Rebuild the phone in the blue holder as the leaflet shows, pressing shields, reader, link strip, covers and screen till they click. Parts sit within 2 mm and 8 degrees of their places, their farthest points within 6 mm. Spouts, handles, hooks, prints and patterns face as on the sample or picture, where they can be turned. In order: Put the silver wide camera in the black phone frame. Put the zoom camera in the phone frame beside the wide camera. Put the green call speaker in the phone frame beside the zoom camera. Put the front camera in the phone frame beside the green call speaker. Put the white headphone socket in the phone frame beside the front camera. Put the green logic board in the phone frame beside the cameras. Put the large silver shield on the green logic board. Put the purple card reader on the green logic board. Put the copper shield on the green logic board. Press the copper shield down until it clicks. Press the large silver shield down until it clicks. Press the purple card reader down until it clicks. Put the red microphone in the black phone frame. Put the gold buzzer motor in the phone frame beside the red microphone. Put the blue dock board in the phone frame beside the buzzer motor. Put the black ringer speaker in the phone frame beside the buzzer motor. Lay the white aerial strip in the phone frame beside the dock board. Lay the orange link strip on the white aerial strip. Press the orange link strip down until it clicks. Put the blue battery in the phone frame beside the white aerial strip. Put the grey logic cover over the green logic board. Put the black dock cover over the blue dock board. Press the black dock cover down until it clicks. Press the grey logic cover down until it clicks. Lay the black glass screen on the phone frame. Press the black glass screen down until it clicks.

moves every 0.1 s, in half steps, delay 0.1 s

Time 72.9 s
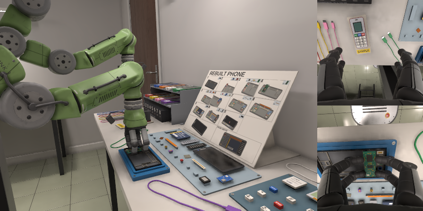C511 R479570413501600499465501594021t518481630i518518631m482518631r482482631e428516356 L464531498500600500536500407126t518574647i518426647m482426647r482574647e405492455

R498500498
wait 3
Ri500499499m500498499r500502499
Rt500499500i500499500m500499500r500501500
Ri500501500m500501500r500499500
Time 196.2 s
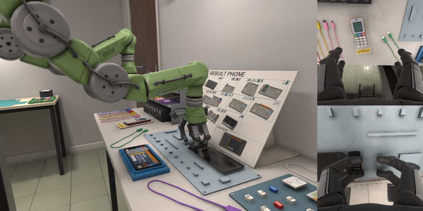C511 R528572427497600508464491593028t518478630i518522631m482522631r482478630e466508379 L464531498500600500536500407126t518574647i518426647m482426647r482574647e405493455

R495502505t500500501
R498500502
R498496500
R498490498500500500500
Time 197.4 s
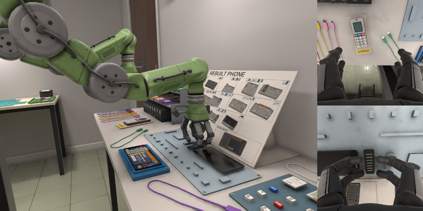C511 R530569421500600500464500593028t518478630i518522631m482522631r482478631e465508379 L464531498500600500536500407126t518574647i518426647m482426647r482574647e405493455

hold
R498500498
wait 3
R498504500500498500500
R498512500500496500500
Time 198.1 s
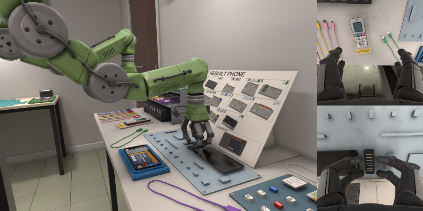C511 R530570421500600500463500593028t518478630i518522631m482522631r482478631e465508379 L464531498500600500536500407126t518574647i518426647m482426647r482574647e405493455

R498512498500496500500
R500508498
R500504498
R498502498
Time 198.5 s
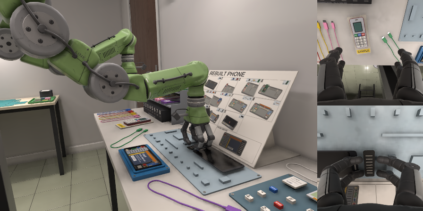C511 R531572421500600500461500592028t518478630i518522631m482522631r482478631e466508379 L464531498500600500536500407126t518574647i518426647m482426647r482574647e405493455

hold
hold
Rt500503500i500497500m500497500r500503499
Rt500505500i500495500m500495500r500505499
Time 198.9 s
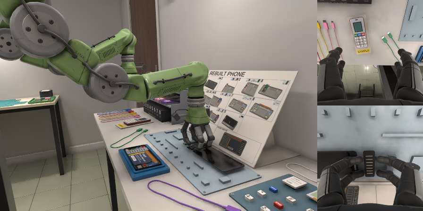C511 R531572421500600500461500592027t518478630i518521631m482522631r482479631e466508379 L464531498500600500536500407126t518574647i518426647m482426647r482574647e405493455

Rr500505500
Rt500503500i500495500m500495500r500505500
Rt500502500i500495500m500495500r500505500
Rt500498500i500499499m500499499r500501499
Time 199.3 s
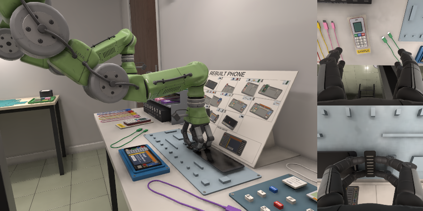C511 R531572421500600500461500592019t518482630i518517631m482517631r482483631e466508379 L464531498500600500536500407126t518574647i518426647m482426647r482574647e405493455

Rt500500499i500497498m500497498r500503498
hold
hold
hold
R498490500
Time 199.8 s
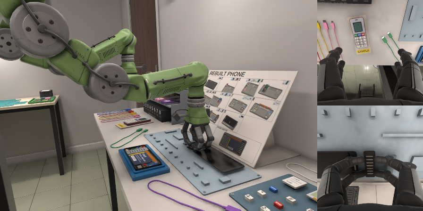C511 R531572421500600500461500592019t518482630i518517630m482517630r482482631e466508379 L464531498500600500536500407126t518574647i518426647m482426647r482574647e405493455

R496482497
R484480487
R468484473
R448486457
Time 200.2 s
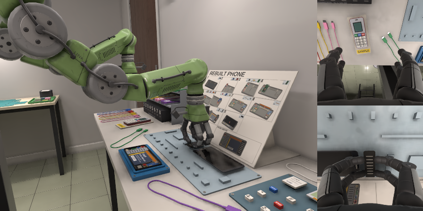C511 R528569419501600500461500592019t518482630i518517630m482517630r482482631e462510376 L464531498500600500536500407126t518574647i518426647m482426647r482574647e405493455

R434486447
R427488439500502502500
R423490437
R421492437
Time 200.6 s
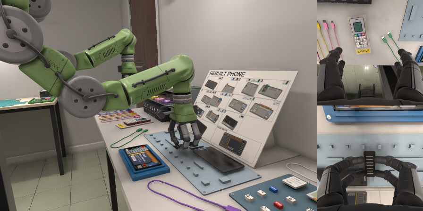C511 R516567409501600501462500592019t518482630i518517630m482517630r482482631e451515369 L464531498500600500536500407126t518574647i518426647m482426647r482574647e405493455

R423494437
R428498442
R437500449498502502500
R448504457
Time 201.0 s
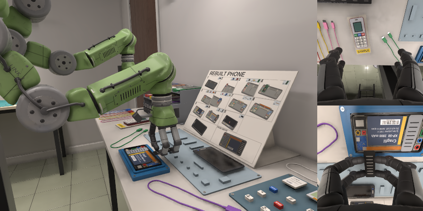C511 R498565395500600501462500593019t518481630i518517630m482517630r482483631e431519356 L464531498500600500536500407126t518574647i518426647m482426647r482574647e405493455

R457506465
R468508474
R479508482
R489510490
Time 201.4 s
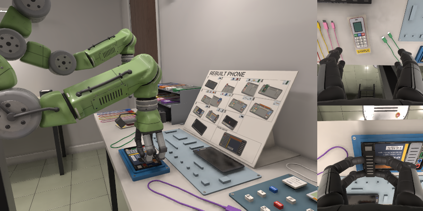C511 R490567388500600500463500593019t518481630i518517630m482517630r482483631e423519351 L464531498500600500536500407126t518574647i518426647m482426647r482574647e405493455

R495514495
R498512498
R498508500
hold
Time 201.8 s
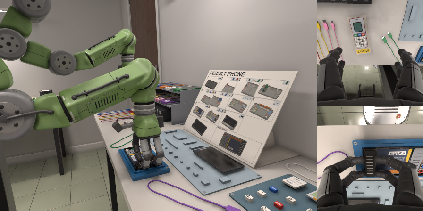C511 R489569387500600500463500593019t518481630i518517630m482517630r482483631e422520351 L464531498500600500536500407126t518574647i518426647m482426647r482574647e405493455

hold
hold
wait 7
R498502498
hold
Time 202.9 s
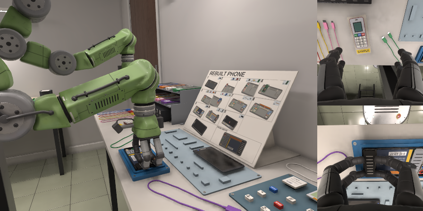C511 R489570387500600500463500593019t518481630i518517630m482517630r482483631e422520351 L464531498500600500536500407126t518574647i518426647m482426647r482574647e405493455

hold
Ri500498499m500498499r500503499
Ri500499500m500499500r500501500
Rt500499500i500501500m500501500r500499500
Rt500498500i500502500m500502500r500498500
